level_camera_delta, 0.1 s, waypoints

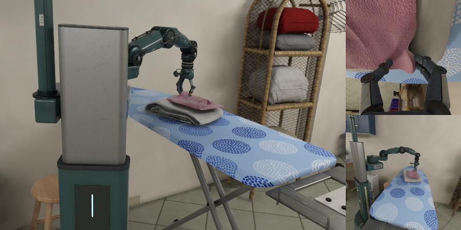R 87 393 1715, 0 100 1, -74 0 67, 42, tips 0 -29 123, 10 28 123, -10 27 124. Camera 1385, 2 29 96, 100 -6 0

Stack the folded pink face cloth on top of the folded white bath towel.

R502488499t500500500i500500500m500500500
